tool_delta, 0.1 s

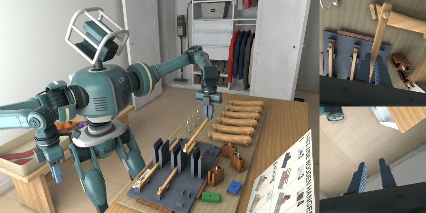R -361 508 651, 0 100 -1, 63 -1 -78, 26. L 198 512 1036, 0 100 1, 89 0 -46, 11. Base. Camera 678, -2 40 92, 100 6 0

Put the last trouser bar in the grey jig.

R500500500500500500500 L438516500499499500489 B500500500
